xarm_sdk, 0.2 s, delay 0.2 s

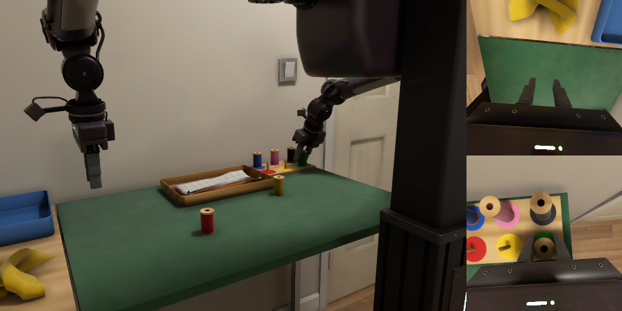R 611 -246 823, 43 3 -90, 7 -100 -1, 32. L 272 507 953, 10 0 -100, 99 6 10, 32. Base. Camera -472 554 1164, 88 -42 -24, -44 -90 -2
right.set_servo_cartesian([611.4, -246.2, 822.9, -179.6, -25.8, 3.5])
right.set_gripper_position(249)
left.set_servo_cartesian([272.2, 506.5, 953.4, 174.3, 0.1, 93.4])
left.set_gripper_position(247)
base.move(0.0, 0.0, 0.0)

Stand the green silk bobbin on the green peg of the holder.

right.set_servo_cartesian([611.2, -246.5, 822.1, -179.5, -25.7, 3.5])
right.set_gripper_position(434)
left.set_servo_cartesian([272.1, 506.3, 953.6, 174.3, 0.1, 93.4])
base.move(-0.1, -0.1, 0.0)
